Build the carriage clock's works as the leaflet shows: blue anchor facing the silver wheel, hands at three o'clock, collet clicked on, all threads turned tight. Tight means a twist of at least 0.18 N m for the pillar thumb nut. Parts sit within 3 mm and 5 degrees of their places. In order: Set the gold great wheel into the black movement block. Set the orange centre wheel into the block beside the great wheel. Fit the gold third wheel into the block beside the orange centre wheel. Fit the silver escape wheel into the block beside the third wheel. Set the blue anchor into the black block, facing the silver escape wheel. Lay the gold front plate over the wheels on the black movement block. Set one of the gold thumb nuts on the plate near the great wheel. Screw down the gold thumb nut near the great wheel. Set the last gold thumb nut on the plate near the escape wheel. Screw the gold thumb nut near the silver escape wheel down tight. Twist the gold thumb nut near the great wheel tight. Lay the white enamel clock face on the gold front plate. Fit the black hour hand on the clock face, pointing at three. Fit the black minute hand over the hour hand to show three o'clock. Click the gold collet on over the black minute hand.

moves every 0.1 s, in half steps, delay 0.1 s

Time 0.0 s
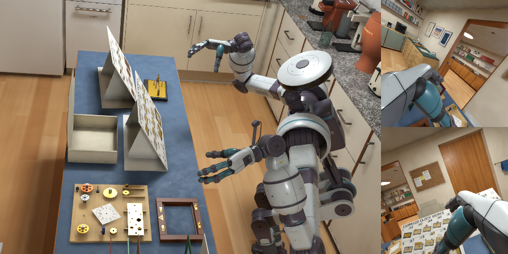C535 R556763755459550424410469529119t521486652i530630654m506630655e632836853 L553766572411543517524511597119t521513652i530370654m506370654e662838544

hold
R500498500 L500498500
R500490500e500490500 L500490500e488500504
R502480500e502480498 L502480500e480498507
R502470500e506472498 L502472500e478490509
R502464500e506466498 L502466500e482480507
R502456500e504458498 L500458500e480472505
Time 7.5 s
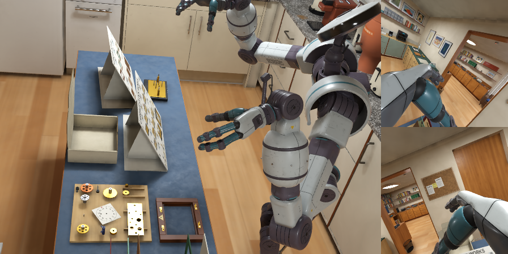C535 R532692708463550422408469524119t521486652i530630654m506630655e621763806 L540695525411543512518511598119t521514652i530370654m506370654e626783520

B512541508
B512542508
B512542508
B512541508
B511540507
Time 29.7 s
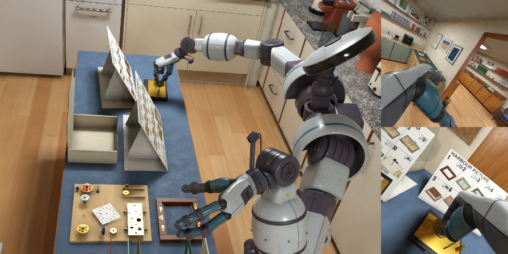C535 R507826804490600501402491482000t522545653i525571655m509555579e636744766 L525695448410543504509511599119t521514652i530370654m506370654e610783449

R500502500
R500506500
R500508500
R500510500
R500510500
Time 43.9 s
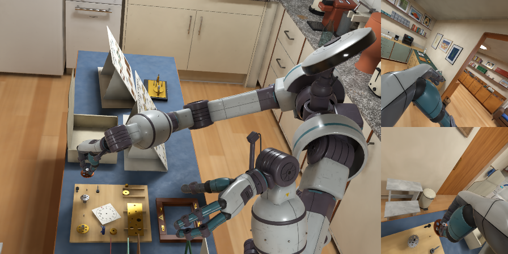C535 R445814603496600504421495561000t521543653i525570655m509556578e550779666 L525695448410543504509511599119t521514652i530370654m506370654e610783449

R509400525500498504500e489464535
R516406547501498509500e499474558
R524422570500498512500e512490578
R526434585500498514500e523498592
R529440593501498516500e532498598
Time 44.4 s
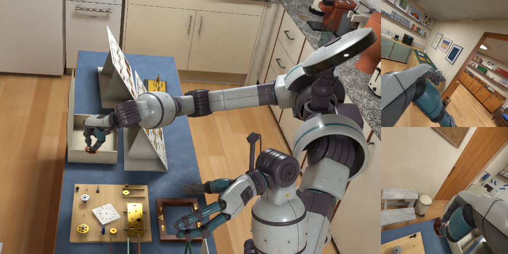C535 R448791614488599504420488559000t522543653i525570655m509556578e549772677 L525696448410543504510511599119t521514652i530370654m506370654e610783449

R531442592502498518500e538496597
R529444590502496518500e542496594
R531446589501496516500e544494591
R531446592501498516500e546492590
R531440592501498516500e549486587
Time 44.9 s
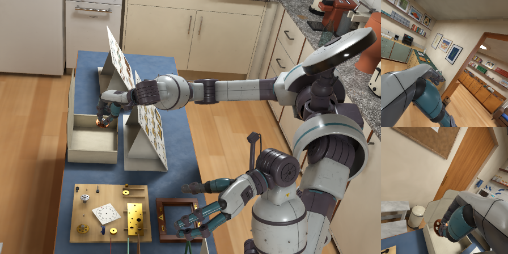C535 R456774640470595504422473557000t522543653i525570655m509556578e561770707 L525695448410543504510511599119t521514652i530370654m506370654e610783449

R531446592501496516500e552486585
R531446592501496516500e558486584
R530454595503498515500e561484580
R529456598503498512500e564480578
R530468599504498507500e566478574
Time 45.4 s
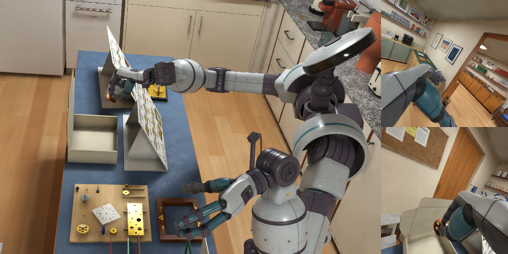C535 R463761664457590505425462554000t522543653i525570655m509556578e576766729 L525695448410543504510511599119t521514652i530370654m506370654e610783449

R532474601505500504500e568478573
R531482604507500503500e570474569
R531488604509500499500e573474565
R531490604508500497500e574470560
R531492604508500497500e574468557
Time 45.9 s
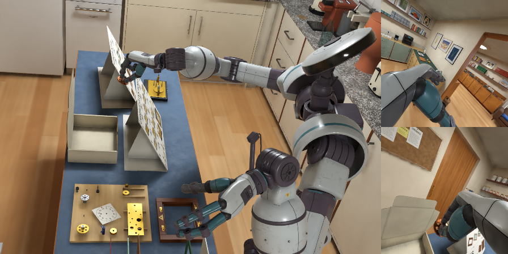C535 R470756689456589509425458551000t522543653i525570655m509556578e590761744 L525695448410543504510511599119t521514652i530370654m506370654e610783449

R531494604508500497500e577466553
R532492605508500497500e577462550
R530490606508502497500e577458546
R532494605507502496500
R531492604508500497500
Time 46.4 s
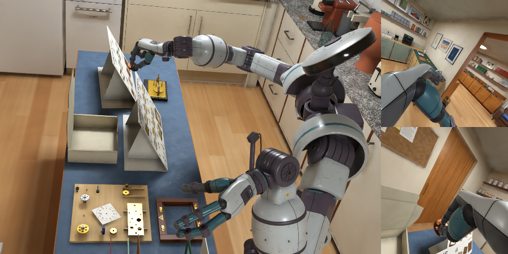C535 R477755716458589516425456549000t522543653i525570655m509556578e610752757 L525695448410543504510511599119t521514652i530370654m506370654e610783449

R531494604508500497500
R531500604505500497500
R529506605505500497500
R528520603503498493500
R528534599500498493500
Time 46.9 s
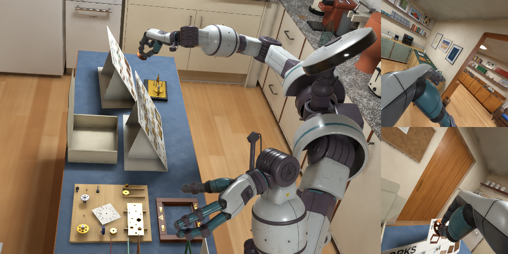C535 R485755744461590521423456546000t522543653i525570655m509556578e630741766 L525695448410543504510511599119t521514652i530370654m506370654e610783449

R526548593497498492500
R524558589495498489500
R522564586494498487500
R521568584494498487500
R521572581494496487500
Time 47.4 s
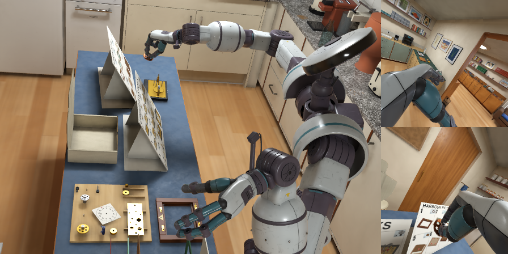C535 R491769767470594517418465546000t522543653i525570655m509556578e643732769 L525695448410543504510511599119t521514652i530370654m506370654e610783449

R521570581492496488500
R521570581492498488500
R521570581494498487500
R521570581494498487500e497502499
R520570582492498488500
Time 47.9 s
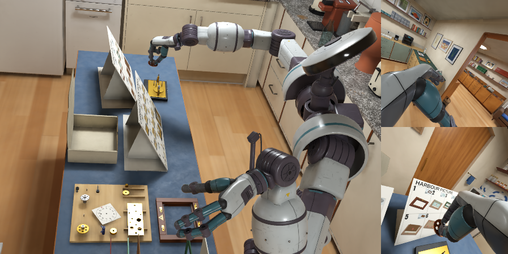C535 R497788788481598511413478545000t522543653i525570655m509556578e646731769 L525695448410543504510511599119t521514652i530370654m506370654e610783449

R521568584492498488500
R522574579494496487500
R519572571496496491500
R514570560497498492500
R507562533498500494500
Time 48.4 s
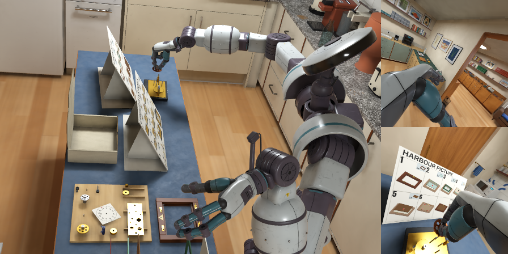C535 R502807808490599504410489543000t522543653i525570655m509556578e642736768 L525695448410543504510511599119t521514652i530370654m506370654e610783449

R502550511
R500528500
hold
hold
hold
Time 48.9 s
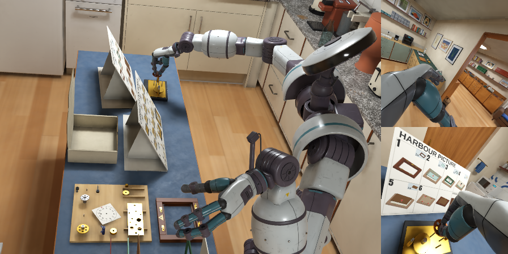C535 R503816811492600504410491543000t522543653i525570655m509556578e639741767 L525695448410543504509511599119t521514652i530370654m506370654e610783449

hold
R502504499500500504500
R506506498
R504506500500500504500
R501504502
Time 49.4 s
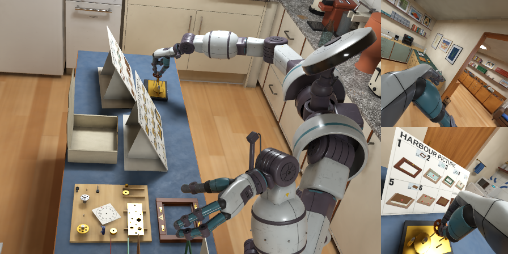C535 R504817811490599504410490543000t522543653i525570655m509556578e640740768 L525695448410543504509511599119t521514652i530370654m506370654e610783449

R499506503
R499506503
R498504501
R500500500
hold
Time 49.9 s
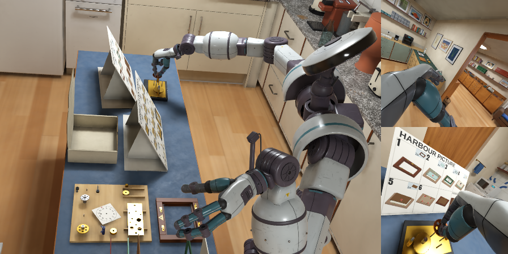C535 R504817811490599504411489543000t522543653i525570655m509556578e640741768 L525695448410543504509511599119t521514652i530370654m506370654e610783449

hold
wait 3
R498502501
hold
hold
hold
